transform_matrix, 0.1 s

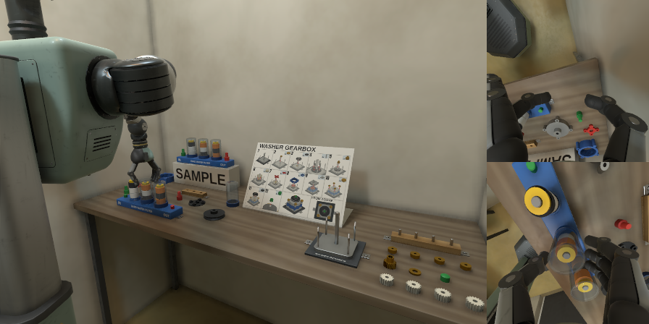R 583 86 953, 2 -2 -100, 75 -66 3, 55, tips 0 -38 145, 23 34 147, 0 35 147, -23 35 147. L 579 403 987, -1 0 -100, 67 74 0, 48, tips 0 34 129, 23 -101 131, 0 -32 131, -23 -100 131. Base. Camera -493 -546 1291, 96 18 -22, 18 -98 -3
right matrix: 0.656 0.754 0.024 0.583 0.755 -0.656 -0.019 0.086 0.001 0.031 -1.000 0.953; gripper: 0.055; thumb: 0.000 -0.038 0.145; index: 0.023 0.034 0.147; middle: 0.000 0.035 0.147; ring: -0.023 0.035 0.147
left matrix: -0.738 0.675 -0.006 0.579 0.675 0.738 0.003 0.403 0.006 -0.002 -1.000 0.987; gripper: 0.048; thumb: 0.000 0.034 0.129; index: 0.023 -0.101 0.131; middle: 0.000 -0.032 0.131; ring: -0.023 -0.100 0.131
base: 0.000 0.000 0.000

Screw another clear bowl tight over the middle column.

right matrix: 0.688 0.725 0.022 0.583 0.726 -0.688 -0.022 0.086 -0.001 0.031 -1.000 0.953; gripper: 0.053; thumb: 0.000 -0.037 0.145; index: 0.023 0.033 0.147; middle: 0.000 0.034 0.147; ring: -0.023 0.034 0.147
left matrix: -0.738 0.675 -0.006 0.580 0.675 0.738 0.003 0.403 0.007 -0.001 -1.000 0.987; index: 0.023 -0.103 0.129; ring: -0.023 -0.103 0.129
